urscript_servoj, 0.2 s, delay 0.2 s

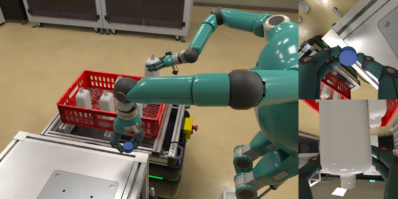R joints 89 62 -89 112 11 -79 20, 633 -240 884, 86 -25 -44, 28 96 1, 78, tips 0 -51 146, 12 44 146, -12 44 146. L joints 124 76 -119 72 -60 71 57, 578 415 942, 4 -3 -100, 69 72 1, 26, tips 0 23 145, 12 -20 146, -12 -20 147. Torso joints 432. Camera 380 974 1589, 17 -77 -61, -98 -22 0
servoj([1.5548, 1.0814, -1.5460, 1.9535, 0.1942, -1.3835, 0.3472]) # right
rq_move(98) # right
set_thumb([0.000, -0.051, 0.146]) # right
set_index([0.012, 0.044, 0.146]) # right
set_middle([-0.012, 0.044, 0.146]) # right
servoj([2.1674, 1.3191, -2.0845, 1.2566, -1.0397, 1.2343, 1.0024]) # left
rq_move(202) # left
set_thumb([0.000, 0.023, 0.145]) # left
set_index([0.012, -0.020, 0.146]) # left
set_middle([-0.012, -0.020, 0.147]) # left
set_torso([0.432])

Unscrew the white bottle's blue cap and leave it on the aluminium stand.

servoj([1.5554, 1.0817, -1.5459, 1.9550, 0.1949, -1.3841, 0.3459]) # right
rq_move(129) # right
set_thumb([0.000, -0.034, 0.145]) # right
set_index([0.012, 0.031, 0.145]) # right
set_middle([-0.012, 0.031, 0.145]) # right
servoj([2.0138, 1.2387, -2.0604, 1.0847, -1.0080, 1.2105, 0.8419]) # left
rq_move(233) # left
set_thumb([0.000, 0.014, 0.142]) # left
set_index([0.012, -0.013, 0.144]) # left
set_middle([-0.012, -0.012, 0.144]) # left
